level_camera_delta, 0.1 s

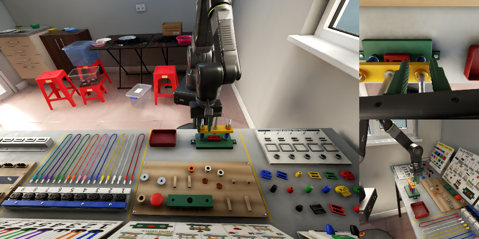R 77 443 467, 0 100 0, -100 0 -5, 31. Base. Camera 1318, -3 64 76, 100 5 0

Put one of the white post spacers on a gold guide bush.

R509507455500500500500 B500500500
